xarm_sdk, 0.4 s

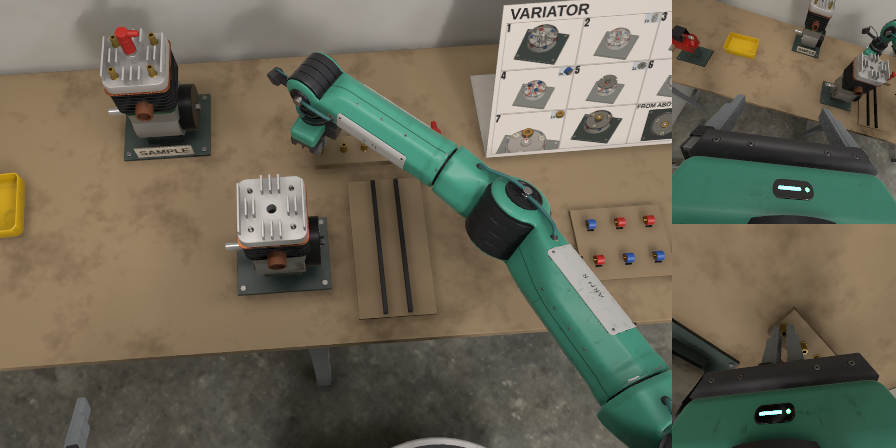R 815 -204 37, 0 1 -100, 47 -88 -1, 9. L 546 352 363, 72 -29 -64, -38 -93 -1, 110. Base. Camera 305 87 1113, 31 -20 -93, -55 -83 -1
right.set_servo_cartesian([814.6, -203.9, 37.4, -179.5, -0.1, 27.8])
right.set_gripper_position(70)
left.set_servo_cartesian([545.9, 351.7, 362.5, -179.3, -50.5, -22.7])
left.set_gripper_position(850)
base.move(0.0, 0.0, 0.0)

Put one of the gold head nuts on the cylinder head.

right.set_servo_cartesian([803.7, -197.6, 90.1, -179.6, 0.0, 50.8])
right.set_gripper_position(0)
left.set_servo_cartesian([545.9, 351.8, 362.5, -179.3, -50.6, -22.7])
base.move(0.0, -0.1, 0.0)
